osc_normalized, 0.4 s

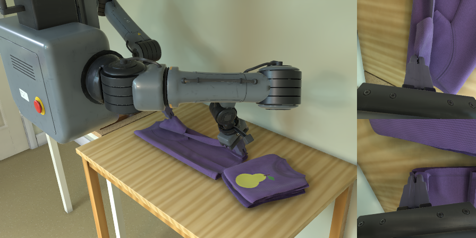R 483 -218 36, 44 0 -90, -90 0 -44, 4. L 436 94 84, 40 0 -92, -92 0 -40, 2. Base. Camera -406 -935 777, 57 67 -47, 74 -67 -5

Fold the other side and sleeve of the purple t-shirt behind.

[0.041, -0.002, 0.013, -0.004, 0.103, -0.002, 1.00, 0.201, -0.001, 0.111, -0.001, 0.104, 0.000, 0.88, 0.000, 0.000, 0.000]
